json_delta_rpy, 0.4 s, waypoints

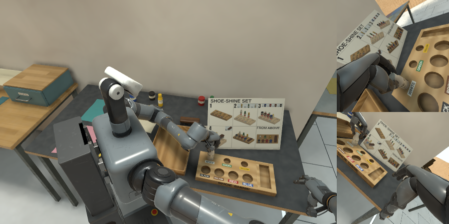R 614 -415 175, 9 15 -98, 51 84 17, 96, tips 17 -13 122, 29 106 123, 6 107 125, -18 107 121. L 474 -9 117, 1 1 -100, -97 -23 -1, 18, tips 17 -30 123, 25 -65 124, 6 -64 124, -14 -43 56. Base. Camera -25 -545 994, 33 68 -66, 89 -46 -3

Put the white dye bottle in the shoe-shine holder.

{"right": {"position": {"x": -0.1, "y": 0.2, "z": 0.2}, "thumb": {"thumb_x": -0.1, "thumb_y": 0.0, "thumb_z": 0.0}, "ring": {"ring_x": 0.0, "ring_y": -0.1, "ring_z": 0.0}}, "left": {"position": {"x": -0.5, "y": -0.6, "z": -6.9}, "grip": 0.03, "thumb": {"thumb_x": 1.5, "thumb_y": -11.9, "thumb_z": -3.6}, "index": {"index_x": -1.0, "index_y": 6.9, "index_z": -1.8}, "middle": {"middle_x": 0.0, "middle_y": 5.7, "middle_z": -2.0}, "ring": {"ring_x": 0.2, "ring_y": 0.4, "ring_z": 0.2}}}
